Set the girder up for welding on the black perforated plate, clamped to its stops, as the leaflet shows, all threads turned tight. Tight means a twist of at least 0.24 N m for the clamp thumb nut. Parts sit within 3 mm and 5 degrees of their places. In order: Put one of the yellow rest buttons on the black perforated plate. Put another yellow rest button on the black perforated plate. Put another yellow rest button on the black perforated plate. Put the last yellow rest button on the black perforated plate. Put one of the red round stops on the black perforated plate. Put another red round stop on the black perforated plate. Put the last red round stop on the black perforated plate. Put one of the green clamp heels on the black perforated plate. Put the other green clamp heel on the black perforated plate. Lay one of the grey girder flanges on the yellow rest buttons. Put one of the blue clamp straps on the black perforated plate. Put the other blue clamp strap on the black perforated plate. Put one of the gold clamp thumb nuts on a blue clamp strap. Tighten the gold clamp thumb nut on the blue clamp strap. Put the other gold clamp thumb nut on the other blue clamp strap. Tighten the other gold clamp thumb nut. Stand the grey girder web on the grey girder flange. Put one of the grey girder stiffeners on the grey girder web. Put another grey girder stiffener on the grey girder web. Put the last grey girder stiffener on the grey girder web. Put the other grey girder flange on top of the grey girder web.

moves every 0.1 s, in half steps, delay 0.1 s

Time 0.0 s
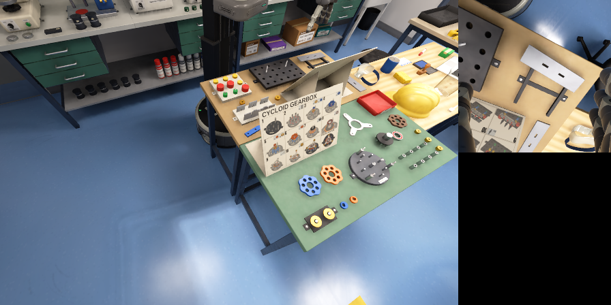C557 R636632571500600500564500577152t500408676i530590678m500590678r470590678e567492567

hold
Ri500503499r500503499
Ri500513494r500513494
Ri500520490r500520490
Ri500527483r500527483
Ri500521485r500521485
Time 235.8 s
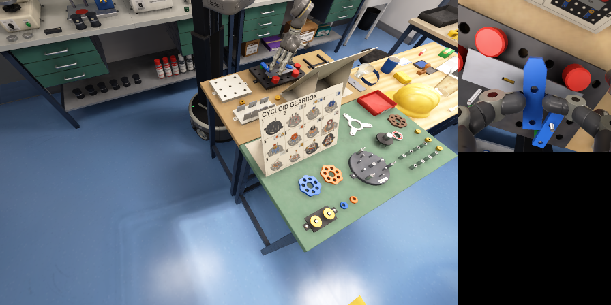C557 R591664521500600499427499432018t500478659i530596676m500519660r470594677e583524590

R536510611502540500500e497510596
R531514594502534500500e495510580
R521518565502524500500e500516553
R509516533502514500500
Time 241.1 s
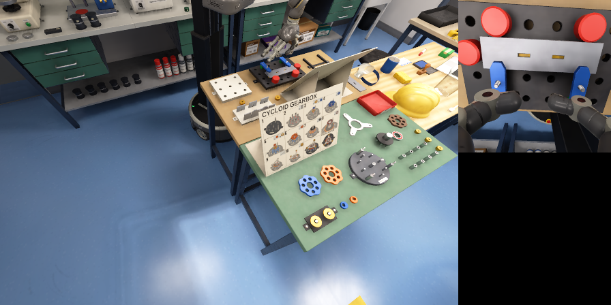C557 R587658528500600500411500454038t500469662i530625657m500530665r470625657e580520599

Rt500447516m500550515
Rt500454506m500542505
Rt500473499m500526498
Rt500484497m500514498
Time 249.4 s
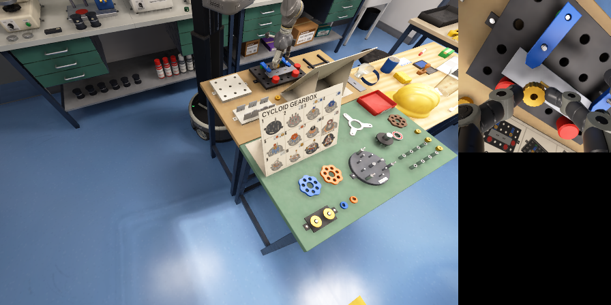C557 R580662516500600500530500595025t500474675i530594676m500522678r470595676e549504546

R542498549502408500500e510500508
R542500547500408500500e512502510
R542502549500410498500
R542502549500410498500
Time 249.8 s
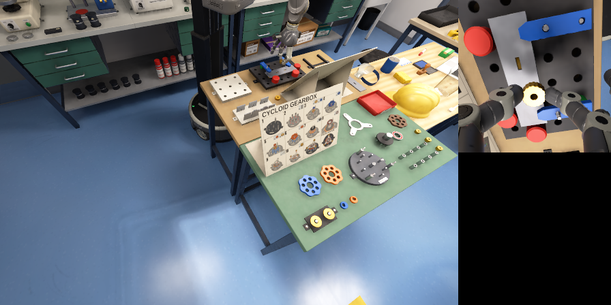C557 R589663527500600500461500592025t500474675i530594676m500522678r470595676e551505548

R542504547500410500500e503512485
R540506547500414500500e497520466
R531508535500434500500e494522460
R521510522502456500500e497522466
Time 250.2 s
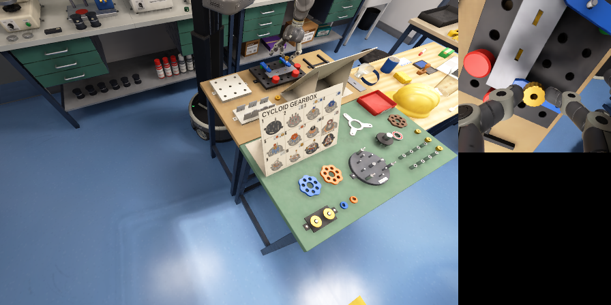C557 R598664537500600500412500548025t500474675i530594676m500522678r470595676e552508542

R510508510502478498500e498514478
R503502504e496504493
Re498500498
hold
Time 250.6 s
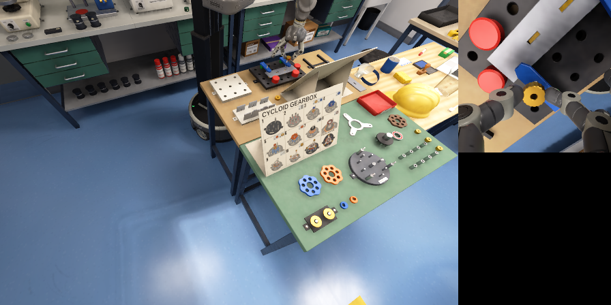C557 R600665539500600500406500535025t500474675i530594676m500522678r470595676e551510540

R500500500500500500500
R498504498
R496506499
R496510499
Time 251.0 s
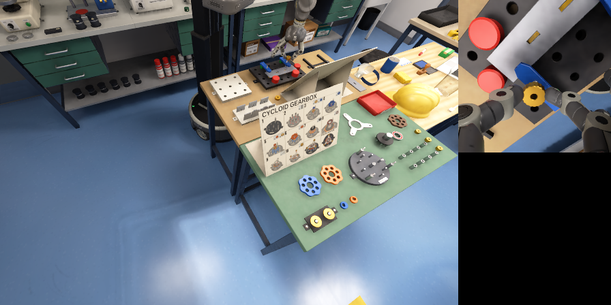C557 R600666539500600500406500535025t500474675i530594676m500522678r470595676e551510539

R500514498
R500514500498500500500
R500510500
R500504500
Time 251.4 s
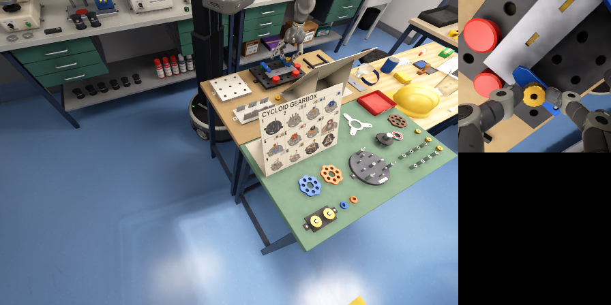C557 R600668539500600500406500534025t500474675i530594676m500522678r470595676e554512540

R500500500
hold
hold
R502500502500524500500
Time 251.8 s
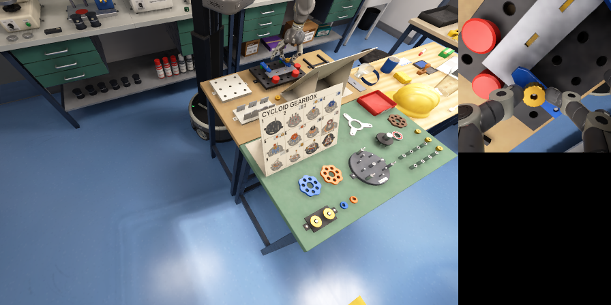C557 R600669539500600499406500535025t500474675i530594676m500522678r470595676e554512540

R504500501500550500500
R504502501500578500500
R504502501500602500500
R504500501500612498500
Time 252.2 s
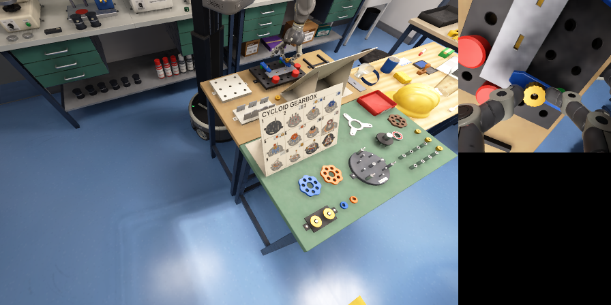C557 R600669539499600500431500572025t500475675i530594676m500523678r470595676e557511544

R504500501500614498500
R504502499500614500500
R504500499500614500500
R504500499498614498500
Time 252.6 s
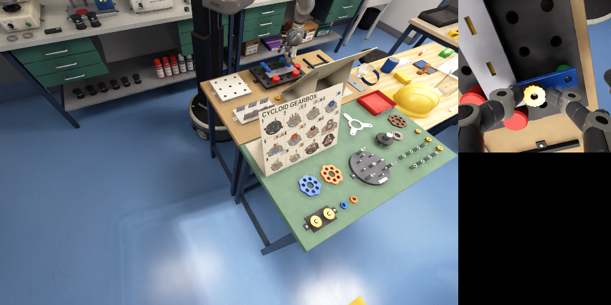C557 R600669540499600500511500599025t500475675i530594676m500523678r470595676e561510551

R504502499498614498500e523498544
R504500497500614500500
R504500497500614500500
R504502497500614500500
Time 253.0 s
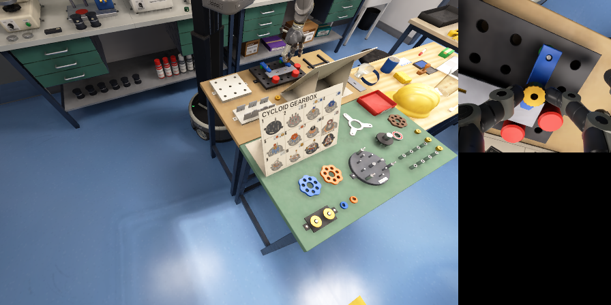C557 R600669540500600500583500556025t500474675i530594676m500523678r470595676e565509559

R502502498498614500500
R501502496498614500500e523506546
R501502496500614500500
R500500498500614500500
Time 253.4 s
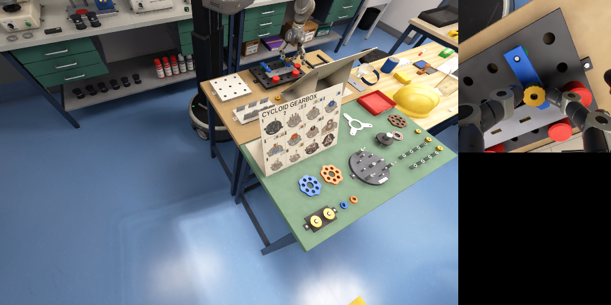C557 R600669540500600500599500483025t500474675i530594676m500523678r470595676e568510566

R500502498498614500500
R500502498498614500500
R498500498500612500500e524516550
R498502498500612500500
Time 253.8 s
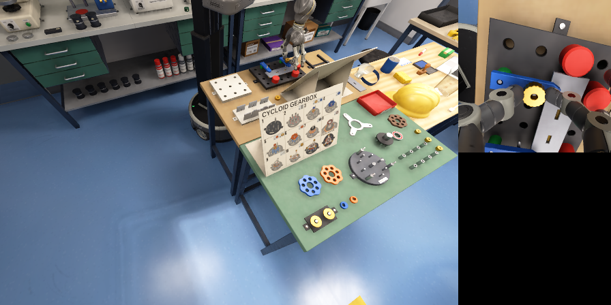C557 R600669539500600500541500409025t500474675i530594676m500523678r470595676e574513579

R498502500500612500500
R498502500500612500500
R498502500500612500500
R498502502500612500500
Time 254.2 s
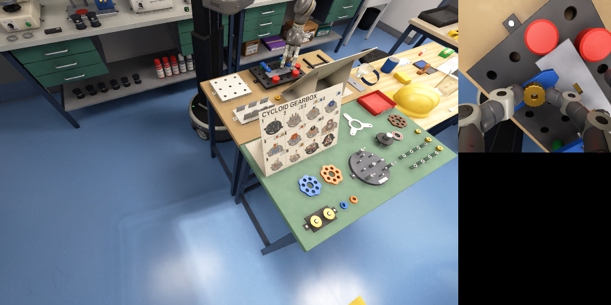C557 R600669539500600500456500410025t500474675i530594676m500523678r470595676e579518590

R498502502500612500500
R498502502500612500500
R500502502500612500500
R500502502500610500500e519544555
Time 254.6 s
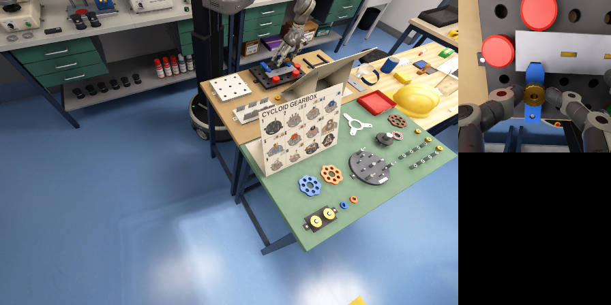C557 R600669539500600500403500475025t500474675i530594676m500523678r470595676e583525601

R500502502500608500500
R503502504500608500500
R502502502500606500500
R502502502500604500500
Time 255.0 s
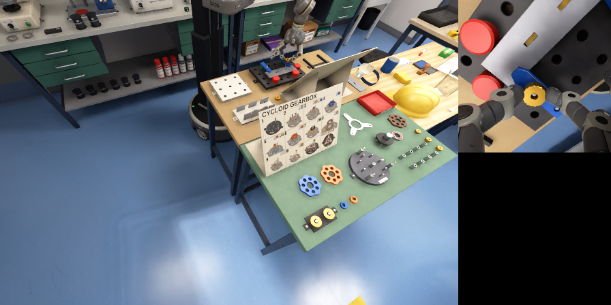C557 R600669539500600500417500555025t500475675i530594676m500523678r470595676e586534612

R502502502500602500500
R504502501500576500500
R504502501500532500500
R504502499500506500500
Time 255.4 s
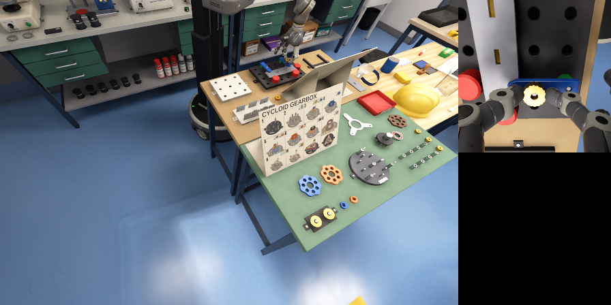C557 R600669539500600500466500594025t500475675i530594676m500523678r470595676e587540617

hold
Rm500479492
Rt500506498m500490497
R504502501500496500500t500499500m500500501
R504502501500484500500t500498500m500501500
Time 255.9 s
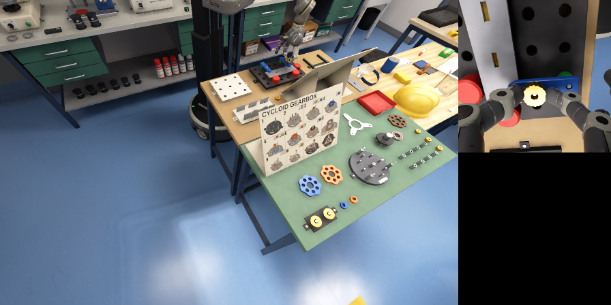C557 R600669539499600500467500594026t500474675i530594676m500524678r470595676e587540617

R502502502500470500500t500497500m500502500
R498500498500446500500t500496500m500503499
R498500498500418500500t500495500i500510495m500505499r500510495
R498500500500400500500t500497500i500520489m500505499r500519489
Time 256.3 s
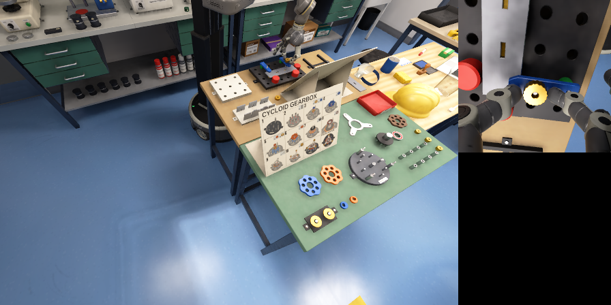C557 R600669539500600500432500573035t500470676i530596675m500528678r470597675e586535613

R500500500500394500500t500498500m500503500r500520488
R500500500500392500500i500514491m500501500r500518488e488462462
R500500500500392500500i500511492r500511492
R498498500500392500500i500509493r500507494
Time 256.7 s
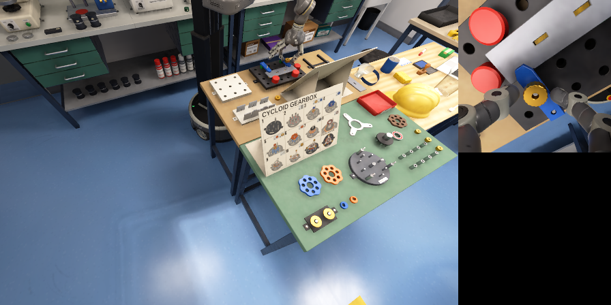C557 R600670539500600499400500499039t500468676i530617663m500531678r470621660e584527604

R500498500502390500500i500507495
R500500500500386502500i500504497
R500500500500386500500
R500500500502386500500r500501499
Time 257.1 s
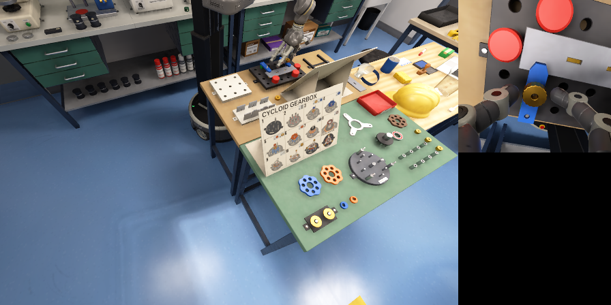C557 R600670540500600499436500423039t500468676i530625657m500531678r470624657e580519592

R498498498500388500500
R500498500500388500500e481478455
R500500502500388500500
R500500500500386502500
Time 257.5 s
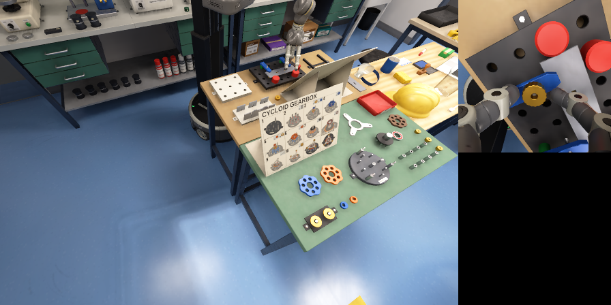C557 R600669540500600499518499402039t500468676i530625657m500531678r470625657e575514581

R500498498500388502500
R500500500502388500500
R498500500502388500500
R498500498500388500500
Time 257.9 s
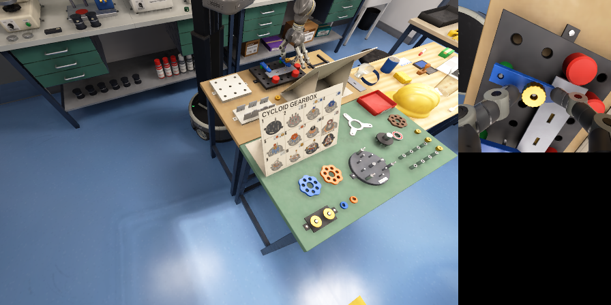C557 R600669539500600500587500451039t500468676i530625657m500531678r470625657e570511570

R500500500500388500500
R500500500500388500500
R500498500500388502500
R500500500500388502500e486500470
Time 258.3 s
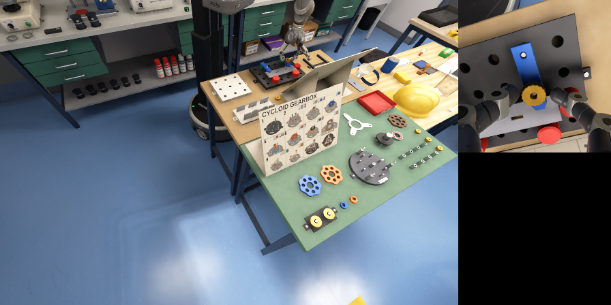C557 R600669539500600500594500535039t500468676i530624657m500531678r470625657e566510561

R500500500500388500500
R500500500500388500500
R500500498500388500500
R500500498500388500500
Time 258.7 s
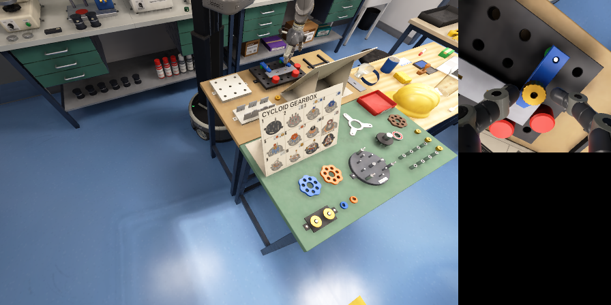C557 R600669539500600500543500590039t500468676i530624657m500531678r470625657e563510556

R500500500500388500500
R500500500500388500500e481504467
R500500500500388500500
R500500500500386502500
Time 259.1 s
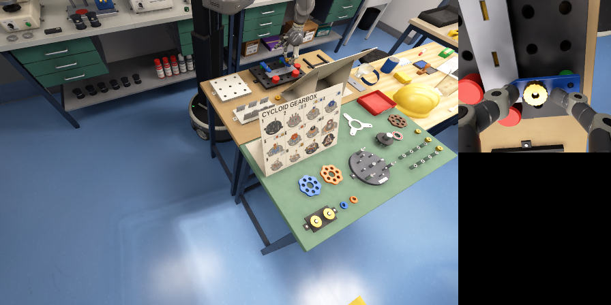C557 R600669539500600500449501586039t500468676i530624657m500531678r470625657e558511546

R498500500500388502500
R500500500500402500500
R500500500500446500500
R500500500500486500500
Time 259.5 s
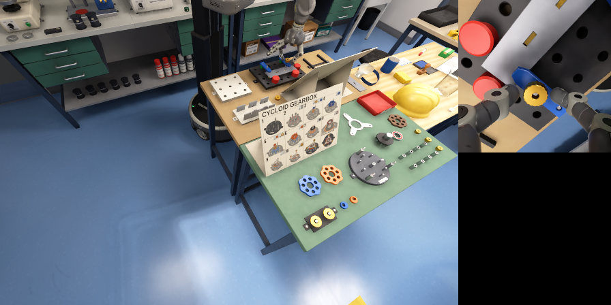C557 R600669539500600499406500535039t500468676i530624657m500531678r470625657e554513539

hold
hold
Rt500505500m500495500
hold
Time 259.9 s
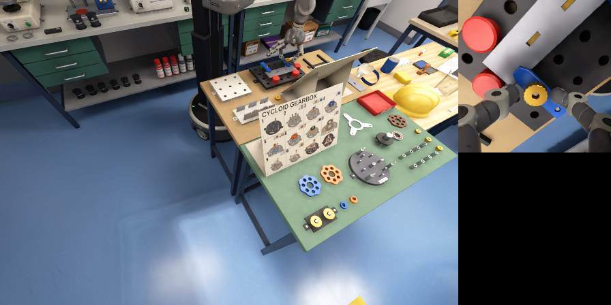C557 R600669539500600499406500534039t500468676i530624657m500531678r470625657e554513539

hold
Rt500505500m500495500
Rm500501500
Rt500505500m500501500
Rt500503499m500493498r500499501
Rt500508497i500496503m500484495r500494505
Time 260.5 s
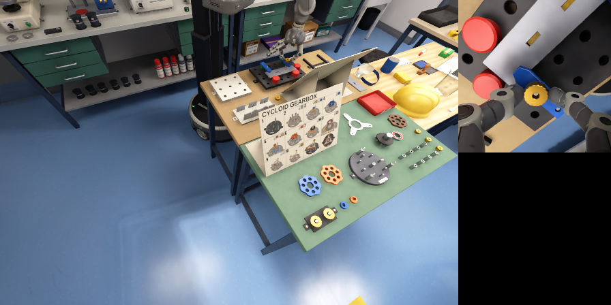C557 R600669539500600499406500535029t500475676i530624657m500527678r470625657e554513539

Rt500513495i500492507m500477492r500493506
Ri500493506r500492506
R500500500500512500500t500514495i500492506m500478492r500492506
R500500500502554500500i500491506r500492506e512494520
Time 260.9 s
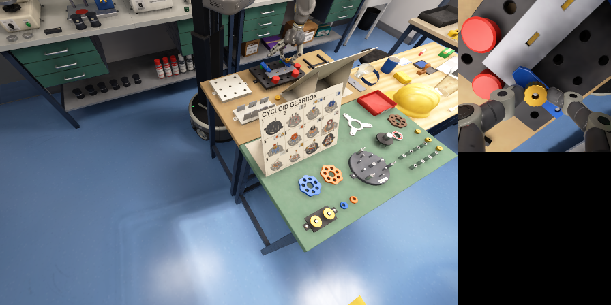C557 R600669539500600499408500538026t500476675i530616664m500524678r470615664e554513539

R500500500500594500500i500493505r500492505
R500500500500608500500i500492505r500492505
R500500502500610500500i500492505r500492505
R500500502500610500500r500492505
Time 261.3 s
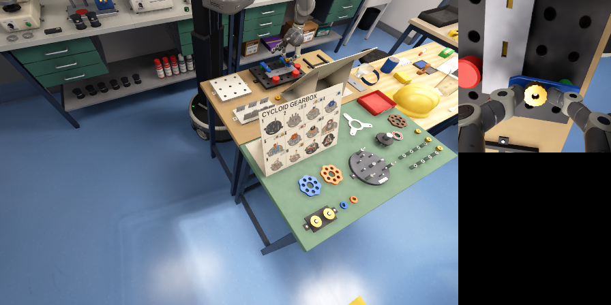C557 R600669539500600500460500592025t500475675i530606671m500524678r470606671e558511546

R500500502500610500500i500495503r500492504
R500500502500608500500i500496502r500492504
R502500502500608500500
R502500502498610500500
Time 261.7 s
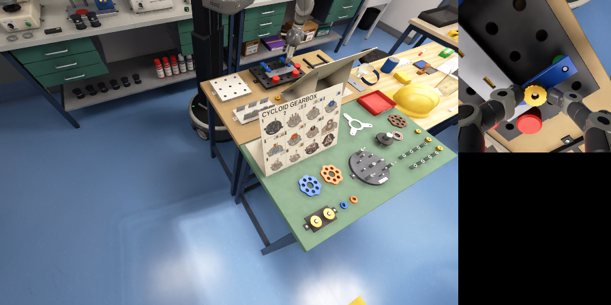C557 R600670539500600500542500591025t500475675i530600674m500524678r470596675e562510553

R502500502498610500500i500498501r500498501
R502500500500608500500
R502500500500608500500e520502539
R502500500500610500500
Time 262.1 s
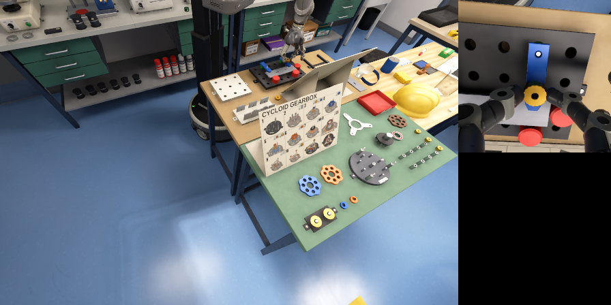C557 R600670539500600500596500528025t500475675i530599675m500524677r470595676e567510562

R502500500500608500500
R502500500500608500500
R502500500500610500500
R502500500498610500500
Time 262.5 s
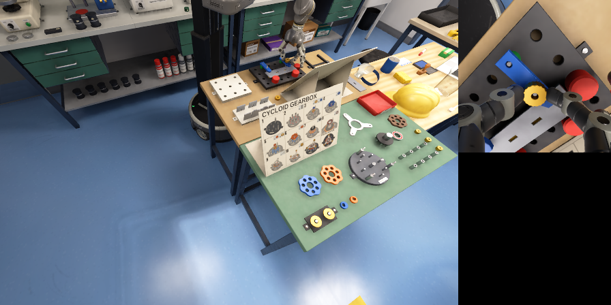C557 R600670540500600500585500447025t500475676i530598675m500524678r470595676e570511570

R502500500498608500500e522512551
R502500498500608500500
R500500498500610498500
R500500498500610500500e523518555
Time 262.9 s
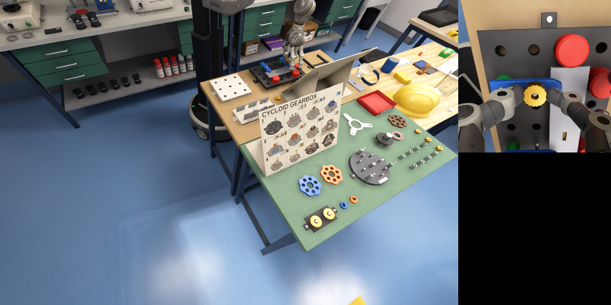C557 R600670539500600500517500401025t500475676i530598675m500524678r470595676e575514580

R500500500500608500500
R500500500498608500500
R500500498500610500500
R500500500500608500500
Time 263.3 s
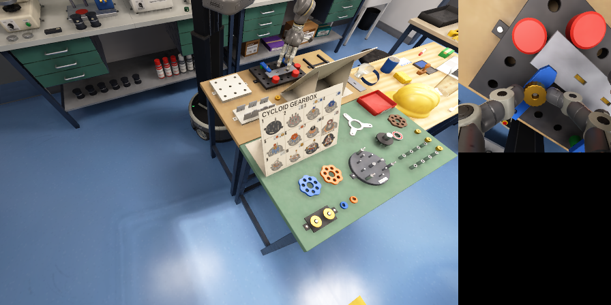C557 R600670539500600500447500415025t500475676i530598675m500524678r470595676e579518589

R500500500500608500500
R500500500500610500500
R500500500500610500500
R500500500498608500500
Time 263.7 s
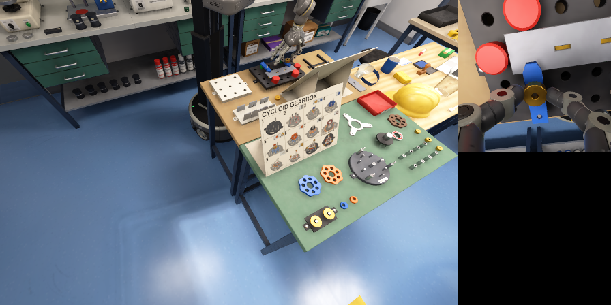C557 R600670539500600500401500484025t500475675i530598675m500524678r470595676e583524600

R500500500498608500500
R500500500500606500500e514542548
R500500500500604500500
R500500500500604500500
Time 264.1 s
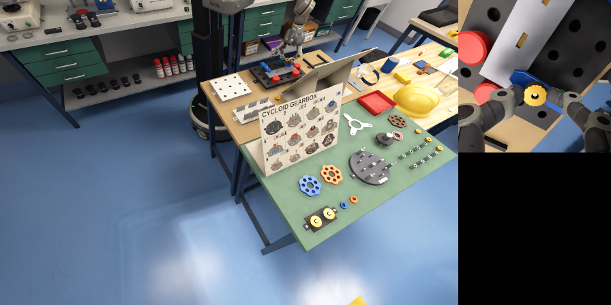C557 R600670539500600500421500561025t500475675i530598675m500524678r470595676e586533610

R500500500500598500500
R500500500500560500500
R500500500500520500500
hold
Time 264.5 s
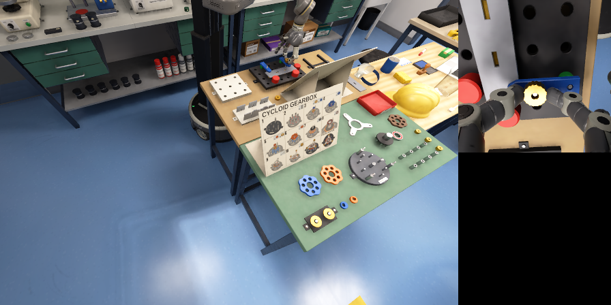C557 R600670539500600500467500595025t500475675i530598675m500524678r470595676e588540617

hold
R500500502500496500500t500511496i500499500m500484495
R500500500500492500500t500504499m500495499
R500500500500482500500t500499500i500501500m500501500
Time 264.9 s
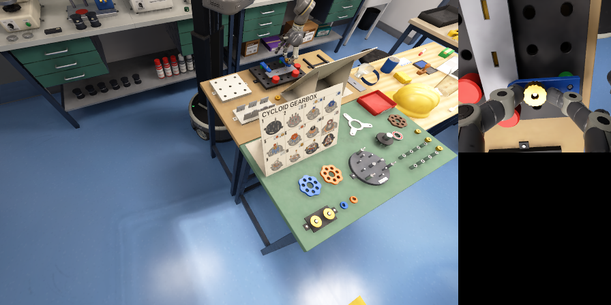C557 R600670539500600500465500593026t500475676i530597675m500524678r470595676e588540616

R500500502500466500500t500498500i500501500m500502500
R500500502500436500500t500497500m500503500
R500500500500408500500t500496500m500504500
R500500498500396500500m500503500
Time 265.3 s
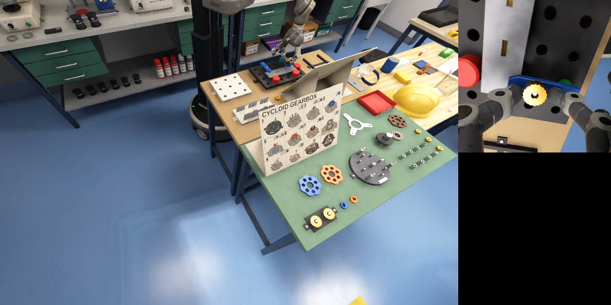C557 R600670539500600500426500567033t500471676i530599675m500528678r470595676e586535612

R498500498500394500500t500497500i500507496r500508496
R498498500500392500500i500513492r500515492e488464460
R500498500500390500500i500514491r500516491
R500500500502390500500t500499500i500514490m500501500r500516490
